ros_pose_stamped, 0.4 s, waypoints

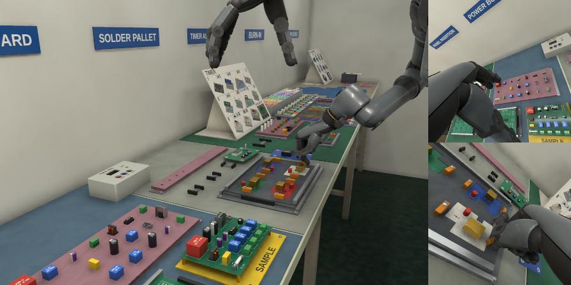R 325 -300 31, -3 -6 -100, 86 -51 0, 0, tips 43 82 86, 23 46 120, 6 36 73, -12 33 68. L 532 141 364, 0 0 -100, -100 0 0, 96, tips 17 13 122, 29 -106 123, 6 -107 125, -18 -107 121. Base. Camera 576 711 401, 3 -95 -30, -100 -3 -1
right_pose: {position: {x: 0.3246, y: -0.2999, z: 0.0312}, orientation: {x: 0.867, y: 0.497, z: -0.028, w: 0.017}}
right_gripper: {position: 0.0000}
right_thumb: {thumb_x: 0.0428, thumb_y: 0.0817, thumb_z: 0.0857}
right_index: {index_x: 0.0235, index_y: 0.0461, index_z: 0.1199}
right_middle: {middle_x: 0.0056, middle_y: 0.0364, middle_z: 0.0727}
right_ring: {ring_x: -0.0124, ring_y: 0.0332, ring_z: 0.0677}
left_pose: {position: {x: 0.5317, y: 0.1409, z: 0.3636}, orientation: {x: -0.707, y: 0.707, z: 0.000, w: 0.001}}
left_gripper: {position: 0.0960}
left_thumb: {thumb_x: 0.0169, thumb_y: 0.0126, thumb_z: 0.1220}
left_index: {index_x: 0.0291, index_y: -0.1060, index_z: 0.1235}
left_middle: {middle_x: 0.0056, middle_y: -0.1069, middle_z: 0.1246}
left_ring: {ring_x: -0.0180, ring_y: -0.1070, ring_z: 0.1210}
base: {forward: 0.0000, left: 0.0000, turn_left: 0.000}

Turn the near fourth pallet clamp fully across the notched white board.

right_pose: {position: {x: 0.3377, y: -0.2928, z: 0.0307}, orientation: {x: 0.867, y: 0.497, z: -0.028, w: 0.016}}
right_thumb: {thumb_x: 0.0423, thumb_y: 0.0824, thumb_z: 0.0855}
right_index: {index_x: 0.0244, index_y: 0.0573, index_z: 0.1229}
right_middle: {middle_x: 0.0056, middle_y: 0.0363, middle_z: 0.0727}
right_ring: {ring_x: -0.0128, ring_y: 0.0332, ring_z: 0.0678}
left_pose: {position: {x: 0.5329, y: 0.1425, z: 0.3627}, orientation: {x: -0.707, y: 0.707, z: 0.000, w: 0.000}}
base: {forward: 0.0001, left: 0.0000, turn_left: 0.001}
